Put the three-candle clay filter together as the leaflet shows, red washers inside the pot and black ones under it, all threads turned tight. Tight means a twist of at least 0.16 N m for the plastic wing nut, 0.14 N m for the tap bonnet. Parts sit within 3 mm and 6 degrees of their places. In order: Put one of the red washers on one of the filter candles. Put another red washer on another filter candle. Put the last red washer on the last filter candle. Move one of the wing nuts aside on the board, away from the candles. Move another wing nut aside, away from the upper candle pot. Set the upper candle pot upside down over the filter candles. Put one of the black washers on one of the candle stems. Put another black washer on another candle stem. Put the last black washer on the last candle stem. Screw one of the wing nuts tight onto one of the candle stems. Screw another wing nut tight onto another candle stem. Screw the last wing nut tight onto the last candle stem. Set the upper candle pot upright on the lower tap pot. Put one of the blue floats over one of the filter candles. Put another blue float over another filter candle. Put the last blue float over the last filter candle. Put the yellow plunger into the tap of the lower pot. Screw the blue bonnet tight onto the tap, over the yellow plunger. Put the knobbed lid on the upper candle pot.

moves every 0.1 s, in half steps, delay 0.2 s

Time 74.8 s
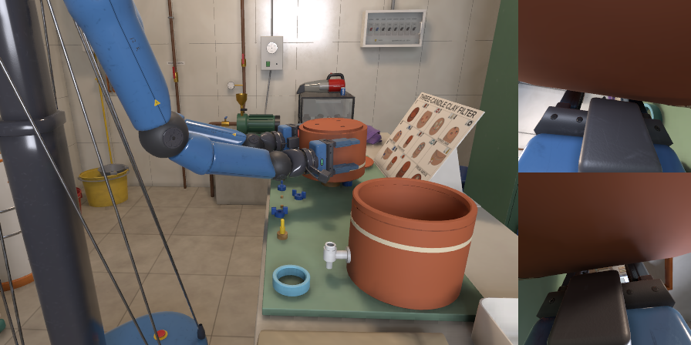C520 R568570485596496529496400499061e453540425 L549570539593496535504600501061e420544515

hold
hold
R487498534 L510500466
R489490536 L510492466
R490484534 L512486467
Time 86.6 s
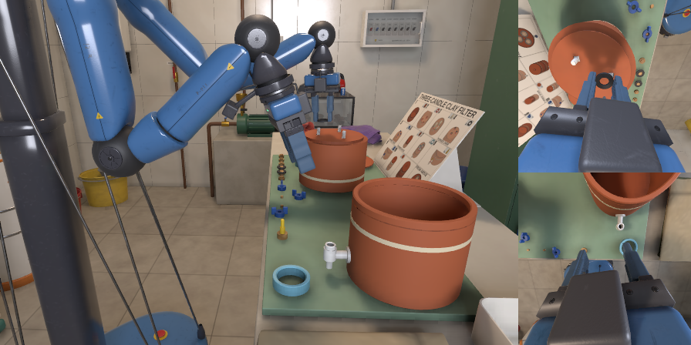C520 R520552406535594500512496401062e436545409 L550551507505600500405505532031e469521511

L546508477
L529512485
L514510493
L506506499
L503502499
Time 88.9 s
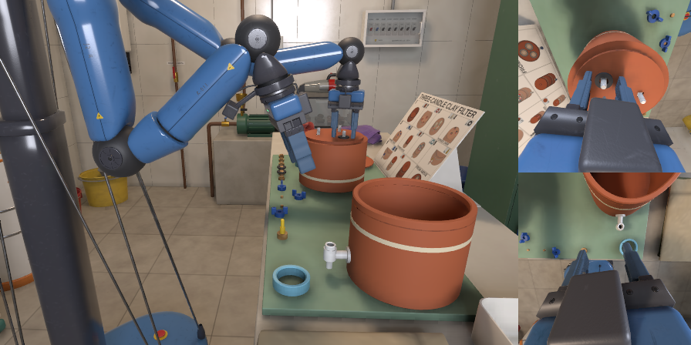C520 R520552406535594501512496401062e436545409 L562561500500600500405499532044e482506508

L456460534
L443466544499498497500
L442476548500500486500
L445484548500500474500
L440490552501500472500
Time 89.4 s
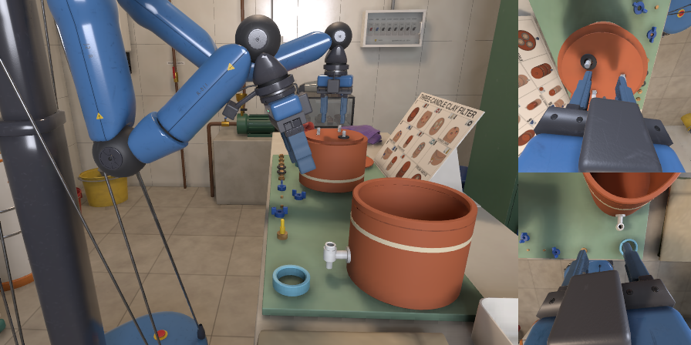C520 R520552406535594501512496401062e436545409 L553551507501600500405501532044e475515511

L432494556501500477500
L430504559504500483500
L432516556504500491500
L442538545502500504500
L454558534502500516500
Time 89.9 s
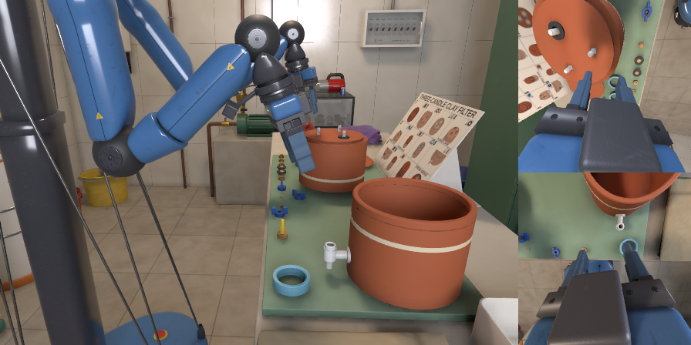C520 R520552406535594501512496401062e436545409 L536549522524597502408522532044e453533517

R500500500 L466576523500500526500
L474586514497498529500
L478592512497500527500
L480592513498500518500
L482586510499500509500
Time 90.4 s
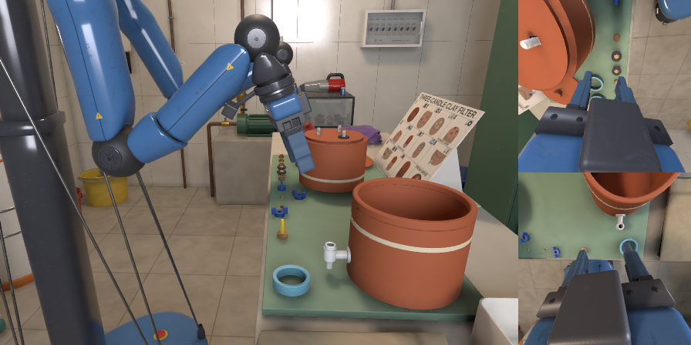C520 R520552406535594501512496401062e436545409 L524566531509600501406508532044e445537520

L486574507
L492554504
L496534502
L499516502
L500504500
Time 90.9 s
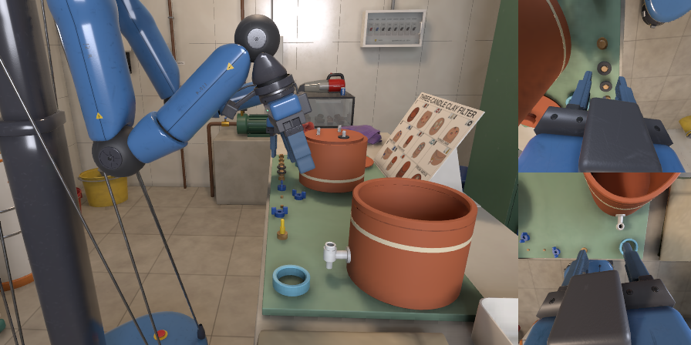C520 R520552406535594501512496401062e436545409 L520588533500600500405500532044e441538520

hold
hold
L499512502
L501526503
L502534501500498500500
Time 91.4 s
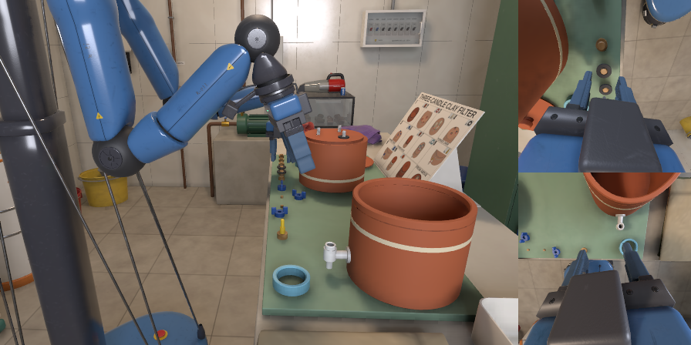C520 R520552406535594501512496401062e436545409 L519590533500600500405500532044e441538520

L502538501
L500532500
L500518500
L500506500
hold
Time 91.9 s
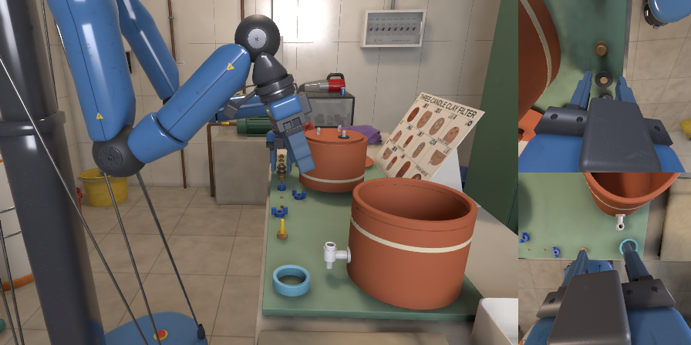C520 R520552406535594501512496401062e436545409 L519599533500600500405500532044e441538520

L500500500
L500500500500500500485
hold
hold
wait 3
L500500500500500500497
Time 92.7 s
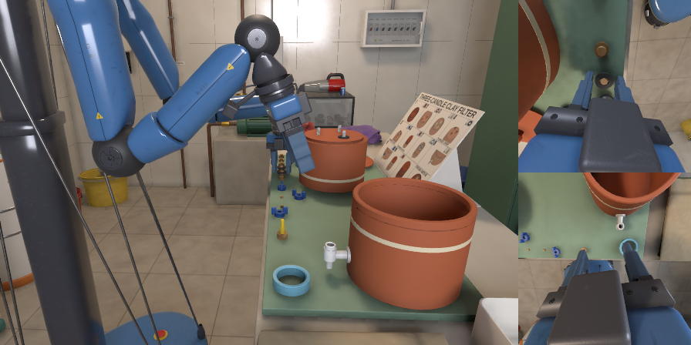C520 R520552406535594501512496401062e436545409 L520600534500600500405500532032e441538520

hold
L500494500500500500497
L500484500500500500497
L500466500500500500497
L503442499500500500497
L508424498500500500497
L512412496500500500497
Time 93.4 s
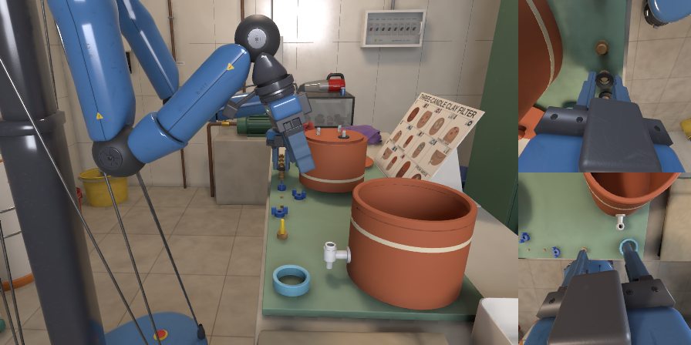C520 R520552406535594501512496401062e436545409 L520596534500600500405500532031e441538520

L515404495499500497497
L518402495501500491497
L520404494502500482497
L525406495503500473497
L537418491502500475497
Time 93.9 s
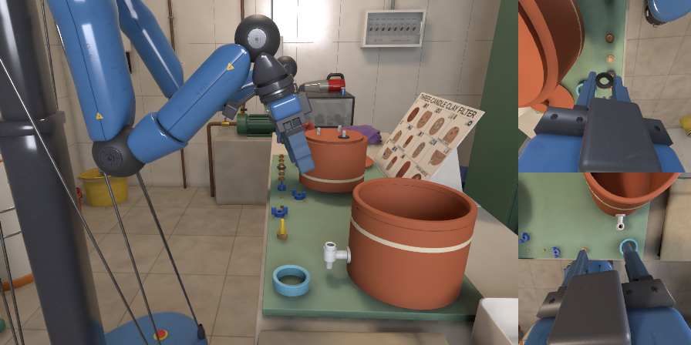C520 R520552406535594501512496401062e436545409 L523571533504600501405503532031e446536520

L552436486501500484497
L568458480499500497497
L582482473498500513500
L586494470497500522500
L579498475497500527500
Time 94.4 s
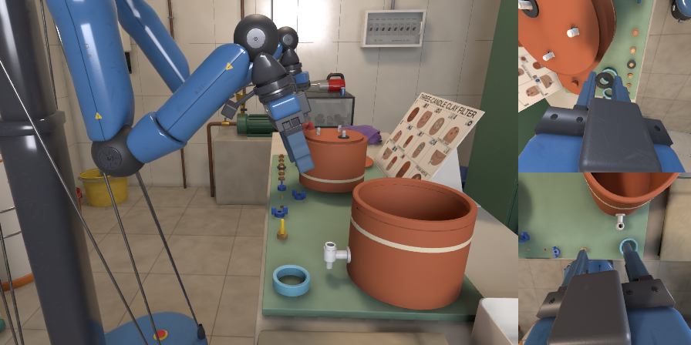C520 R520551406535594501512496401062e436545409 L535552529520598502407518532031e454532520

L570500477497500522500
L566504479498500511500
L559510479
L540512486
L520512494501500498497
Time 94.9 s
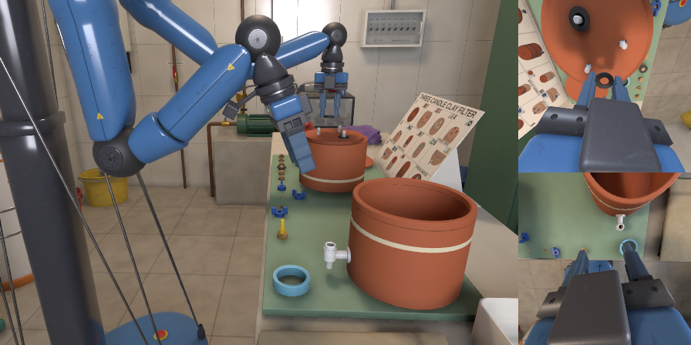C520 R520552406535594501512496401062e436545409 L557552522499600500405499531031e479510518

L508508498
hold
hold
hold
hold
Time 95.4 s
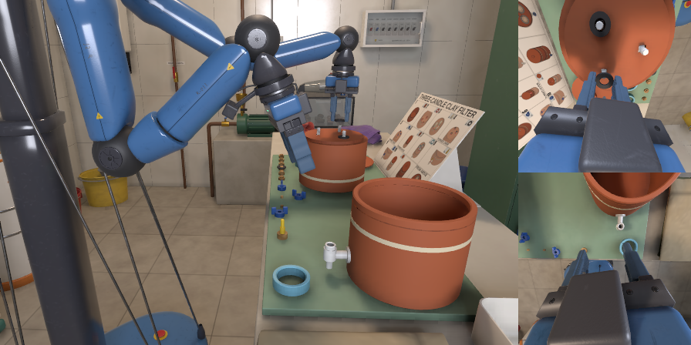C520 R520552406535594501512496401062e436545409 L563554520500600500405500531031e484504517

L500506500
L500514500
L500526500500502500500
L500534500500502500513
L500530500
L500520500
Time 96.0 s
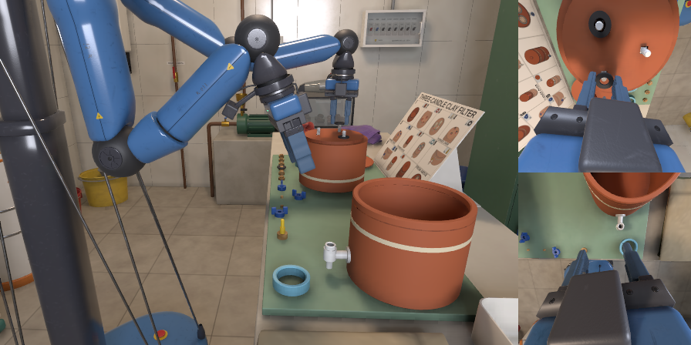C520 R520552406535594501512496401062e436545409 L563557520500600500405500532031e484504517

L500510500
hold
hold
hold
hold
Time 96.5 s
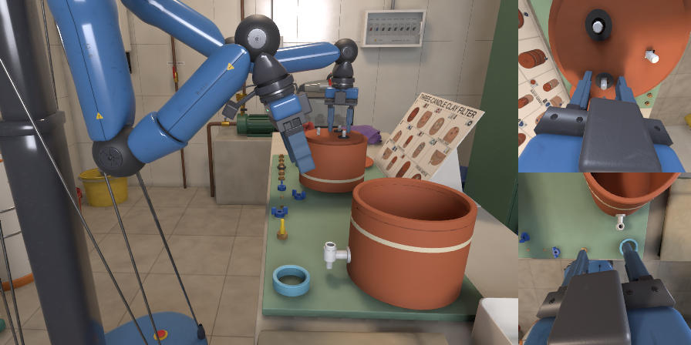C520 R520552406535594501512496401062e436545409 L563562520500600500405500532044e483504517

L497490501
L496478502
L487468508
L473460516
L454460527
L440464537498500499500
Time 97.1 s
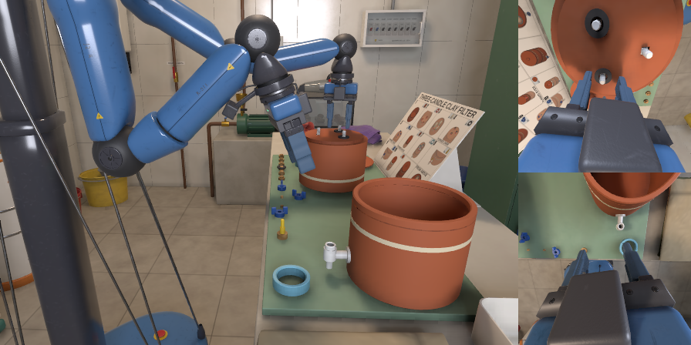C520 R520552406535594501512496401062e436545409 L562558521500600500405500532044e482506518

L435474541500500486500
L437484542502500475500
L432500542504500479500
L432518542504500486500
L437542538502500501500
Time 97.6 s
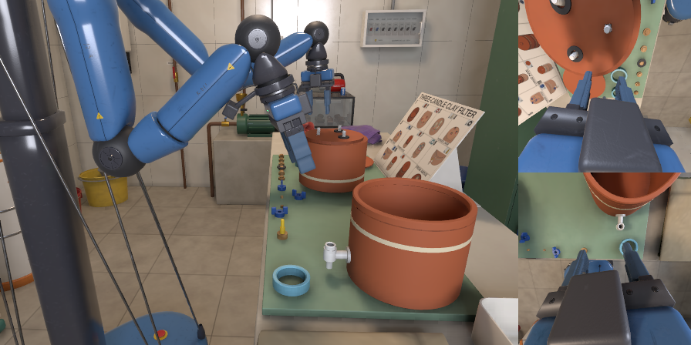C520 R520552406535594501512496401062e436545409 L547549531511599500406510532044e467522522

L446562531500500514500
L455578525497500522500
L458586520495500526500
L461588520496500517500
L464586519
